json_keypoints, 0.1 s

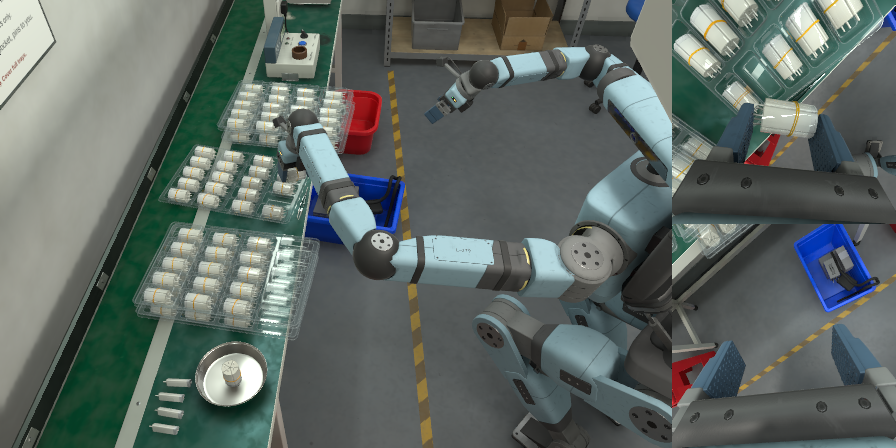R 660 39 143, 55 31 -78, 35 -93 -12, 94. L 735 506 121, 21 6 -98, -27 -95 -11, 61. Camera -209 1147 1119, 53 -44 -73, -65 -76 -1
{"right": {"points": [594.0, 2.0, 236.0, 639.5, 91.9, 149.4, 679.9, -13.9, 135.9]}, "left": {"points": [709.9, 499.6, 237.9, 724.2, 467.8, 116.2, 746.3, 544.8, 125.4]}}

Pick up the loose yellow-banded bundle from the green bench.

{"right": {"points": [599.8, -9.3, 227.6, 649.7, 87.6, 151.6, 698.4, -14.6, 138.7]}, "left": {"points": [718.7, 460.4, 245.5, 747.0, 436.0, 126.2, 755.9, 505.6, 135.0]}}
